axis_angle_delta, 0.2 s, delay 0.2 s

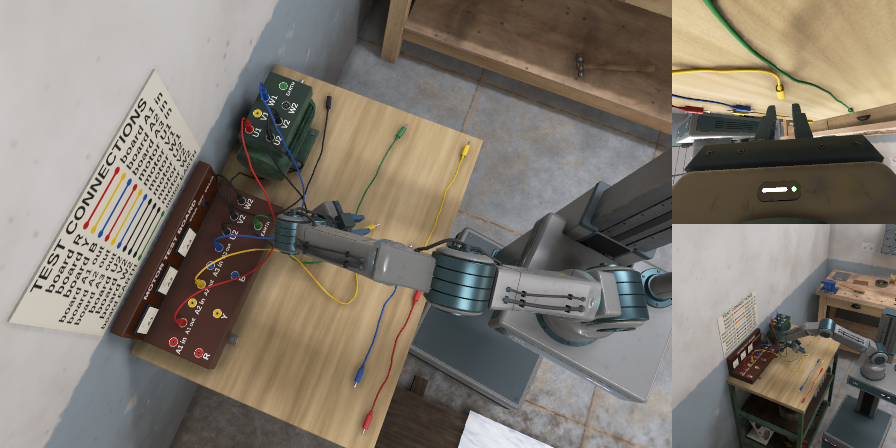R 125 -497 49, -56 44 -70, -62 -78 1, 23. Base. Camera 440 -411 1171, -25 -12 -96, -49 87 2

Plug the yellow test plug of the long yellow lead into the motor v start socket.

position: -0.7 1.0 -1.6
base: 0.0 0.0 0.0
